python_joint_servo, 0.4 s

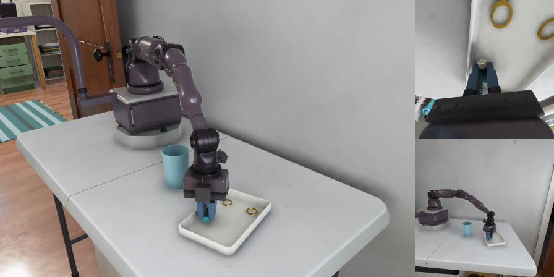R joints 8 81 -9 40 11 59 29, 563 -107 767, 1 0 -100, 69 72 1, 12. Camera 1134 -461 1246, -77 49 -40, 54 84 -2
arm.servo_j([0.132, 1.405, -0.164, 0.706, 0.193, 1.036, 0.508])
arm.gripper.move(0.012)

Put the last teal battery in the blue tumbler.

arm.servo_j([0.106, 1.095, -0.166, 1.107, 0.187, 0.950, 0.473])
arm.gripper.move(0.000)
